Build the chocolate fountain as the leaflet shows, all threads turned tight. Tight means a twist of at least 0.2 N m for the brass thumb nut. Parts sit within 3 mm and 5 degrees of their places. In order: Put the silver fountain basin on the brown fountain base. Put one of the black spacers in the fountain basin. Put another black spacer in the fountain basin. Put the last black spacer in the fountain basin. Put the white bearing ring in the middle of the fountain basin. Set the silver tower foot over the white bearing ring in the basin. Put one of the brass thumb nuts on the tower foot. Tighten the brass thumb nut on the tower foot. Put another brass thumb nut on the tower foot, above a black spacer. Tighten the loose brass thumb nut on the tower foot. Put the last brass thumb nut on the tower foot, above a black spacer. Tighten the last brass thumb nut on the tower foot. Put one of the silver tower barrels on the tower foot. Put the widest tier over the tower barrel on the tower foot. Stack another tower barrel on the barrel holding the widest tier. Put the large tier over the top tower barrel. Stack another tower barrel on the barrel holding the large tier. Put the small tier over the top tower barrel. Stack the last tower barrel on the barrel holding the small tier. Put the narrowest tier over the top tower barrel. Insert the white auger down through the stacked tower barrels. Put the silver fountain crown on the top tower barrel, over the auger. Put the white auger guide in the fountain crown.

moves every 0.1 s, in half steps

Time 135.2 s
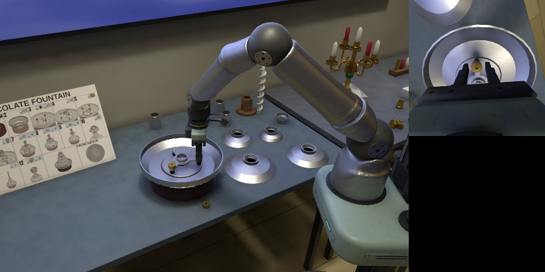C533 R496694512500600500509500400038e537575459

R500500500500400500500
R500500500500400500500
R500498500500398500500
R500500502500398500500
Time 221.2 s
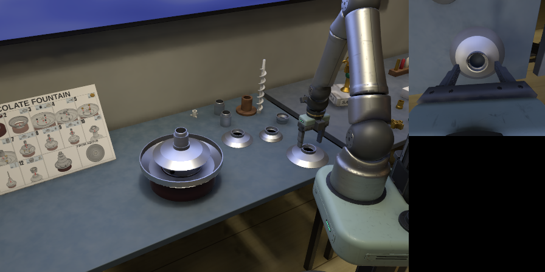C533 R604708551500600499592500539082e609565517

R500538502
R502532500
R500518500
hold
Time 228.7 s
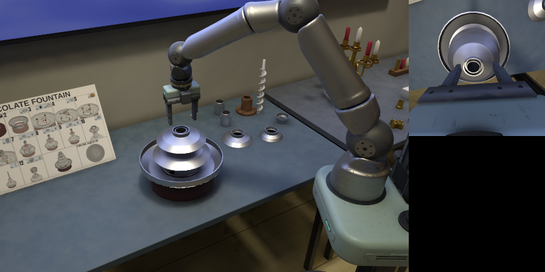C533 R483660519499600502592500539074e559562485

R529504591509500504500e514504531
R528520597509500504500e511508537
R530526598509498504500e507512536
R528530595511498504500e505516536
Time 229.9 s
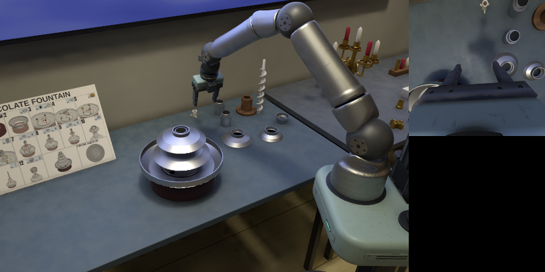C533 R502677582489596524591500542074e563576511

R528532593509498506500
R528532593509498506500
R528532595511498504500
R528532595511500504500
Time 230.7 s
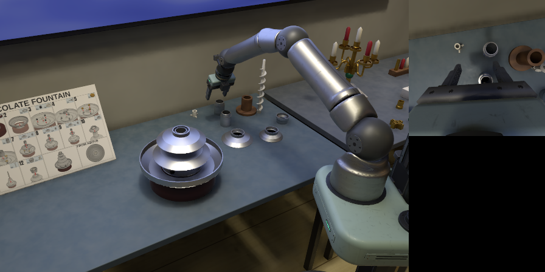C533 R515692624482591538590500544074e569600533

R522534582509500504500
R519532561507498504500
R513526539505498503500
R503514517
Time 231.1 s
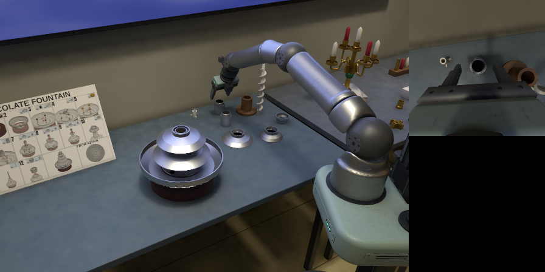C533 R519699638479588542590500545074e572614539

hold
hold
R500500500
hold
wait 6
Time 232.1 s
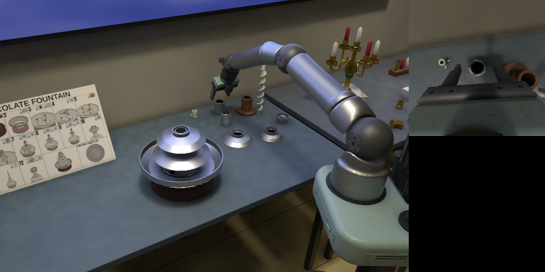C533 R519699639479588543590500544074e572615540

R498500502
hold
hold
hold
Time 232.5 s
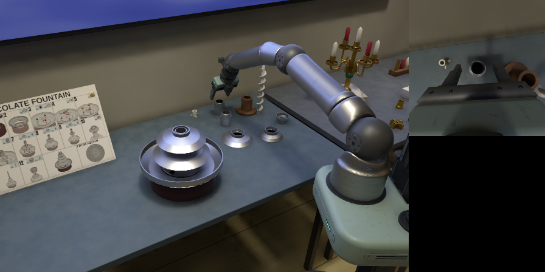C533 R519699639479588543590500544074e572615540

R500518500500502500500
R498536500
R498546500
R500546500
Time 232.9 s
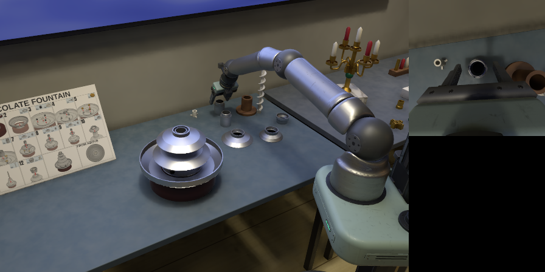C533 R519707639480588543590500544074e571619540

R500544500
R500532502
R500516500
hold
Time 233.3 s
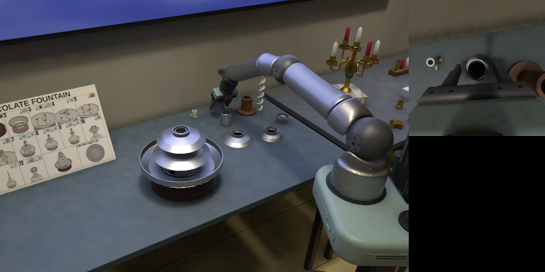C533 R519713639479588543590500544074e570625541

hold
R500500500498500500500
hold
hold
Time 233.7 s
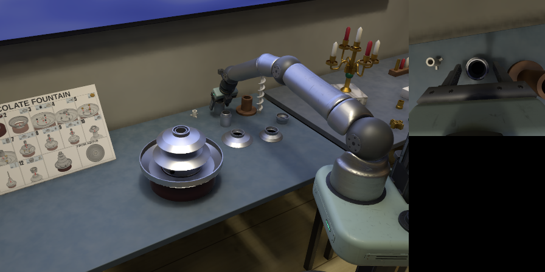C533 R519713639480588542590500544074e570625541

R500500500500500500462
hold
hold
hold
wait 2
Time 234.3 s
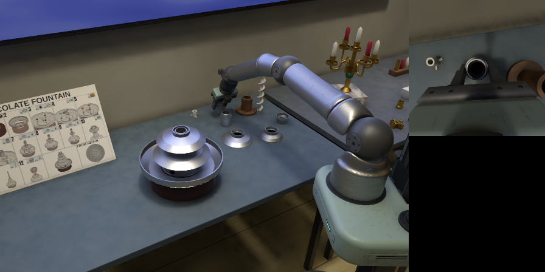C533 R519713639480588542590500544048e570625541

R498478498
R498456491e509456496
R491434474502498500500
R487426455
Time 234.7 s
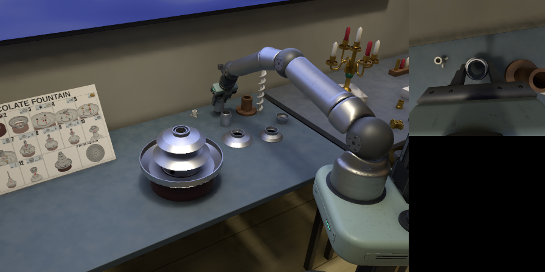C533 R518707637479588542590500544048e571616540

R480424435498498500500
R477432422498496500500
R472442413500496500500
R471448409498496500500
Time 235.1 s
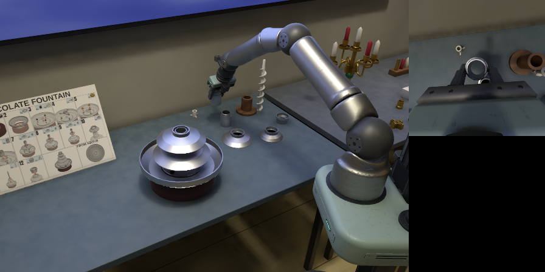C533 R513690620478588542589500546048e569593530

R472452407498496500500
R470456404500494500500
R470460402
R470460402498496500500
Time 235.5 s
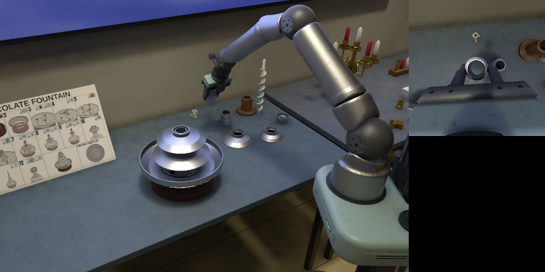C533 R506680599476588541587500549048e567577516

R470460404498494500500
R470462404
R468462404500496498500
R469460402500494498500
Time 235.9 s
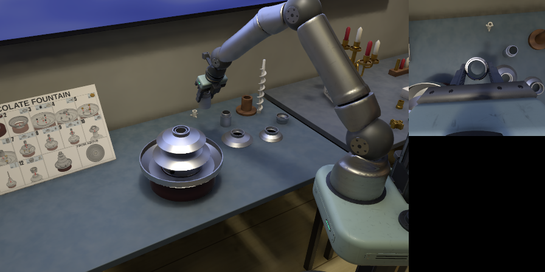C533 R499671577475588540585500553048e565566500

R470462404
R470462404498496500500e508466440
R470462402498494500500e513468444
R472462405500494500500e512472441
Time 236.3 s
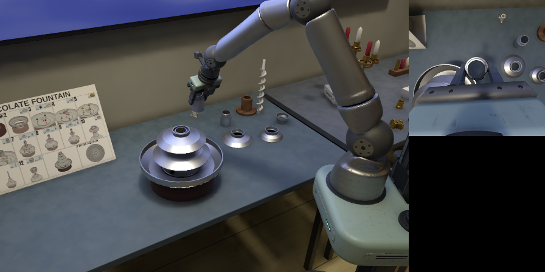C533 R493662555474588539583500556048e566558486

R469462402500496500500
R470460402500496500500
R470462402500496500500
R470466404500496500500
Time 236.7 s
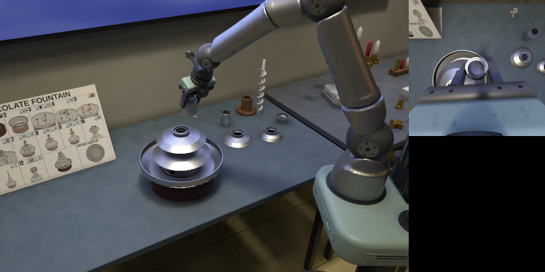C533 R486654533472588538581500559048e569553473

R470480404500496500500
R471496409500494500500
R478516435
R489528465
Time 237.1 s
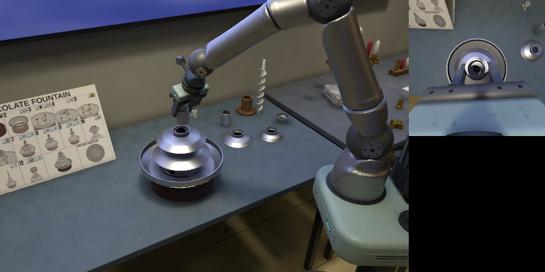C533 R480653515471588538579500561048e568552465

R497522485
R499506496
hold
hold
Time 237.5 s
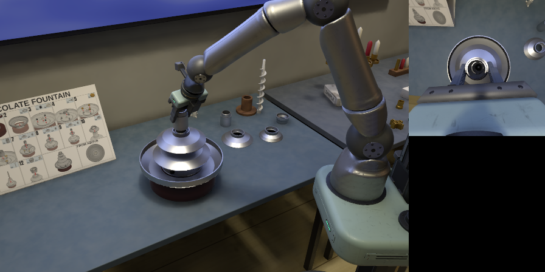C533 R480655513471588537579500561048e567552464

hold
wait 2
R500506500
R500512500
R500512500
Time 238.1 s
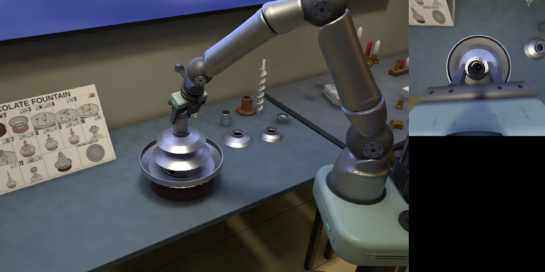C533 R480657513471588537579500561048e566553464

R500510500
R502510500
R502510500
hold
